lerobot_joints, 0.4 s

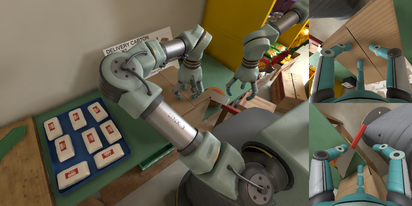R joints 135 31 -128 133 -79 74 119, 313 -159 165, -15 -5 -99, -48 88 2, 70, tips 0 -43 147, 37 21 147, -37 21 147. L joints 121 29 -102 116 -95 99 144, 400 98 221, 0 0 -100, -4 100 0, 50, tips 0 32 147, 28 -17 146, -29 -17 146. Torso joints 273. Base. Camera 55 432 733, 55 -30 -78, -49 -87 -2
{"right_j1.pos": 134.6, "right_j2.pos": 31.1, "right_j3.pos": -127.7, "right_j4.pos": 132.9, "right_j5.pos": -78.7, "right_j6.pos": 74.4, "right_j7.pos": 118.6, "right_grip.pos": 49, "right_thumb_x.pos": 0.0, "right_thumb_y.pos": -43.2, "right_thumb_z.pos": 146.6, "right_index_x.pos": 36.8, "right_index_y.pos": 20.9, "right_index_z.pos": 147.1, "right_middle_x.pos": -37.2, "right_middle_y.pos": 21.1, "right_middle_z.pos": 146.5, "left_j1.pos": 120.5, "left_j2.pos": 29.0, "left_j3.pos": -101.8, "left_j4.pos": 115.6, "left_j5.pos": -95.0, "left_j6.pos": 99.0, "left_j7.pos": 143.9, "left_grip.pos": 35, "left_thumb_x.pos": 0.0, "left_thumb_y.pos": 32.4, "left_thumb_z.pos": 146.6, "left_index_x.pos": 28.3, "left_index_y.pos": -16.9, "left_index_z.pos": 146.3, "left_middle_x.pos": -28.9, "left_middle_y.pos": -16.6, "left_middle_z.pos": 146.4, "t1.pos": 273.5, "forward.pos": 0.0, "left.pos": 0.0, "turn_left.pos": 0.0}

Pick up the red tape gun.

{"right_j1.pos": 123.4, "right_j2.pos": 29.7, "right_j3.pos": -129.0, "right_j4.pos": 135.5, "right_j5.pos": -91.4, "right_j6.pos": 71.0, "right_j7.pos": 132.6, "right_grip.pos": 49, "right_thumb_x.pos": 0.0, "right_thumb_y.pos": -42.9, "right_thumb_z.pos": 146.3, "right_index_x.pos": 36.2, "right_index_y.pos": 21.2, "right_index_z.pos": 147.0, "right_middle_x.pos": -37.5, "right_middle_y.pos": 21.4, "right_middle_z.pos": 147.2, "left_j1.pos": 120.3, "left_j2.pos": 29.2, "left_j3.pos": -101.8, "left_j4.pos": 115.9, "left_j5.pos": -95.2, "left_j6.pos": 98.7, "left_j7.pos": 144.1, "left_grip.pos": 35, "left_thumb_x.pos": 0.0, "left_thumb_y.pos": 31.2, "left_thumb_z.pos": 146.5, "left_index_x.pos": 30.1, "left_index_y.pos": -16.4, "left_index_z.pos": 147.6, "left_middle_x.pos": -28.0, "left_middle_y.pos": -16.6, "left_middle_z.pos": 147.4, "t1.pos": 273.6, "forward.pos": 0.0, "left.pos": 0.1, "turn_left.pos": 0.0}
